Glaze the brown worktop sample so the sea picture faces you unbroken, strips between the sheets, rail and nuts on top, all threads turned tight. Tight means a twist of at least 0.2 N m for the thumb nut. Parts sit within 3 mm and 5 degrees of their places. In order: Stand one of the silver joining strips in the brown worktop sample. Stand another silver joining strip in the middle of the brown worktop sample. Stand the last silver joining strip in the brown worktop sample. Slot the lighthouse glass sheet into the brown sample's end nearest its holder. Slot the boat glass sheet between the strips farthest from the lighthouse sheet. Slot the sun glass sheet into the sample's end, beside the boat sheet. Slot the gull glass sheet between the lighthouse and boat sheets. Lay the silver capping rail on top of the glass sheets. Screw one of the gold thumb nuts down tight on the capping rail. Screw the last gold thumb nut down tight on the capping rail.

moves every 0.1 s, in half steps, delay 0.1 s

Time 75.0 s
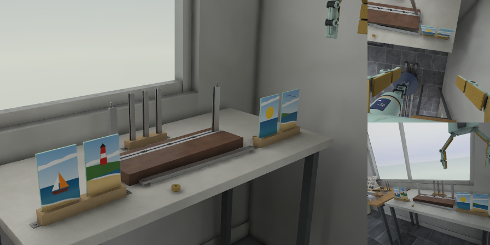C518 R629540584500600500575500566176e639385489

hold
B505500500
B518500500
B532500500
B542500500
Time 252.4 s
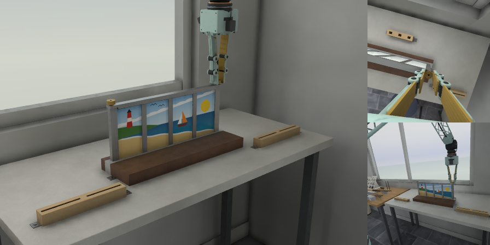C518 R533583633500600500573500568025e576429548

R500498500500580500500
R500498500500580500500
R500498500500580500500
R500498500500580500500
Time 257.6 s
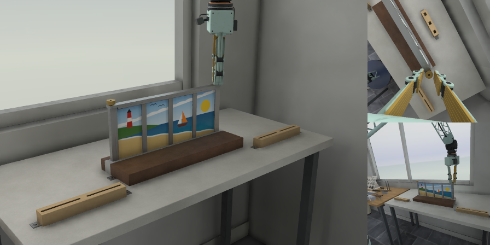C518 R533583633500600500487500599037e576429548

R500500500500420500500
R500500500500420500500
R500500500500420500500
R500500500500422500500
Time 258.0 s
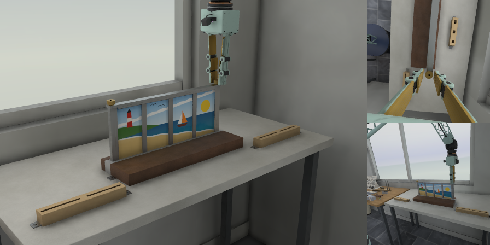C518 R533583633500600500433500574037e576429548

R500500500500434500500
R500500500500452500463
R500500500500474500500
hold
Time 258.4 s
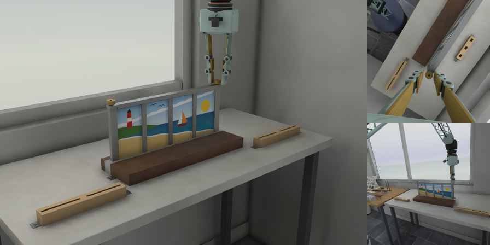C518 R533583633500600500408500538036e576429548

hold
hold
hold
hold
R501498499500520500500
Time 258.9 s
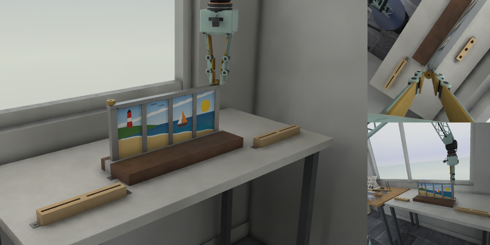C518 R533583633500600500407500537025e576429548

R501498499500542500500
R501498499500562500500
R501498499500576500500
R501498499500582500500
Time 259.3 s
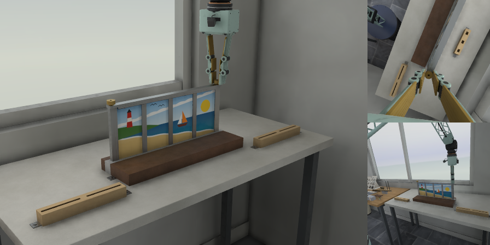C518 R533583633500600500420500560025e576429548

R501498499500584500500
R501498499500584500500
R501498499500584500500
R501498499500584500500
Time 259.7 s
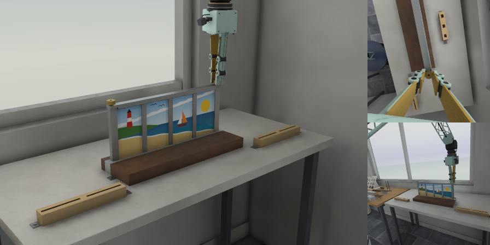C518 R533583633500600500469500595025e576429548

R501498499500584500500
R501498499500584500500
R501498499500584500500
R501498499499584499500
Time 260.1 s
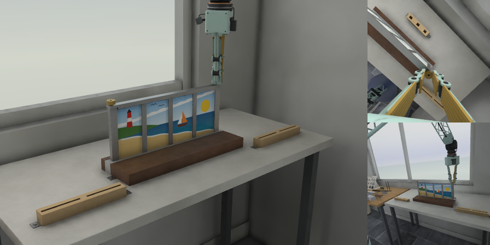C518 R533583633500600500530500595025e576429548

R501498499499584499500
R501498499500584500500
R501498499500584500500
R501498499500584500500
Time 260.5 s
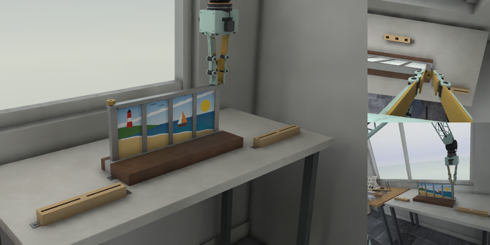C518 R533583634500600500580500560025e576429548

R501498499499584499500
R501498499500582500500
R501498499500582500500
R501498499500582500500
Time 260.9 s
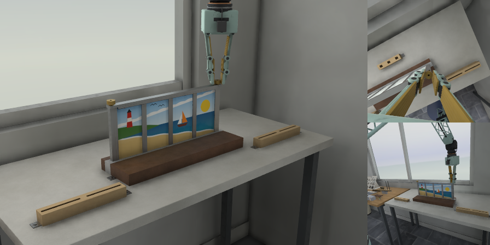C518 R533583634500600500600500502025e576429548

R501498499500584500500
R501498499500584500500
R501498499500582500500
R501498499500578500500
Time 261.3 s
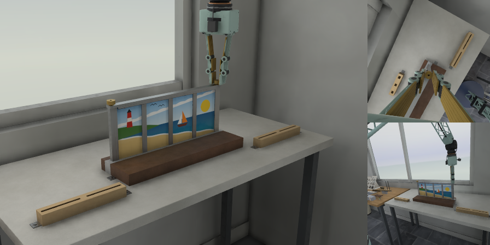C518 R533583634500600500583500444025e576429548

R501498499500572500500
R501498499500566500500
R501498499500560500500
R501498499500556500500
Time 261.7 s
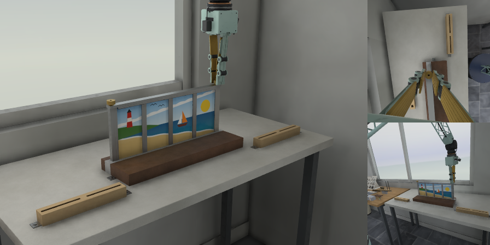C518 R533583633500600500543500410025e576429548

R501498499500552500500
R501496499500546500500
R501496499500544500500
R501496499500542500500
